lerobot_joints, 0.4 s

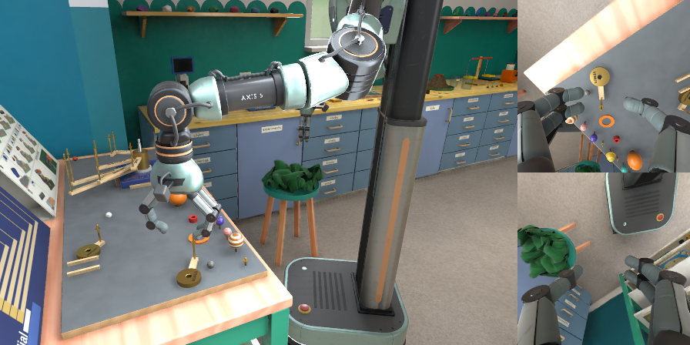R joints -45 4 130 0 -84 -80, 172 -254 47, 1 -4 -100, 13 99 -3, 60, tips 0 -39 146, 12 38 146, -12 38 146. L joints 7 54 67 55 -83 158, 404 622 116, 0 0 -100, 100 -5 0, 51, tips 0 35 131, 12 -33 132, -12 -33 133. Torso joints 798. Base. Camera 202 1166 477, 10 -91 -39, -99 -11 1
{"right_j1.pos": -45.3, "right_j2.pos": 3.5, "right_j3.pos": 129.8, "right_j4.pos": 0.5, "right_j5.pos": -84.4, "right_j6.pos": -80.2, "right_grip.pos": 47, "right_thumb_x.pos": 0.0, "right_thumb_y.pos": -38.9, "right_thumb_z.pos": 145.5, "right_index_x.pos": 11.5, "right_index_y.pos": 37.7, "right_index_z.pos": 146.4, "right_middle_x.pos": -11.5, "right_middle_y.pos": 37.7, "right_middle_z.pos": 146.4, "left_j1.pos": 6.5, "left_j2.pos": 54.5, "left_j3.pos": 66.8, "left_j4.pos": 54.7, "left_j5.pos": -83.0, "left_j6.pos": 158.5, "left_grip.pos": 40, "left_thumb_x.pos": 0.0, "left_thumb_y.pos": 34.5, "left_thumb_z.pos": 131.4, "left_index_x.pos": 11.5, "left_index_y.pos": -33.1, "left_index_z.pos": 132.3, "left_middle_x.pos": -11.5, "left_middle_y.pos": -33.4, "left_middle_z.pos": 132.6, "t1.pos": 797.6, "forward.pos": 0.0, "left.pos": 0.0, "turn_left.pos": 0.0}

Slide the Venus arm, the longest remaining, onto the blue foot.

{"right_j1.pos": -45.6, "right_j2.pos": 3.7, "right_j3.pos": 130.0, "right_j4.pos": 0.6, "right_j5.pos": -84.2, "right_j6.pos": -80.1, "right_grip.pos": 47, "right_thumb_x.pos": 0.0, "right_thumb_y.pos": -38.7, "right_thumb_z.pos": 145.6, "right_index_x.pos": 11.5, "right_index_y.pos": 38.3, "right_index_z.pos": 146.5, "right_middle_x.pos": -11.5, "right_middle_y.pos": 38.3, "right_middle_z.pos": 146.5, "left_j1.pos": 6.2, "left_j2.pos": 54.7, "left_j3.pos": 67.2, "left_j4.pos": 54.9, "left_j5.pos": -83.0, "left_j6.pos": 158.8, "left_grip.pos": 40, "left_thumb_x.pos": 0.0, "left_thumb_y.pos": 34.7, "left_thumb_z.pos": 131.5, "left_index_x.pos": 11.5, "left_index_y.pos": -33.0, "left_index_z.pos": 132.4, "left_middle_x.pos": -11.5, "left_middle_y.pos": -33.3, "left_middle_z.pos": 132.7, "t1.pos": 797.6, "forward.pos": 1.8, "left.pos": 0.3, "turn_left.pos": -0.1}
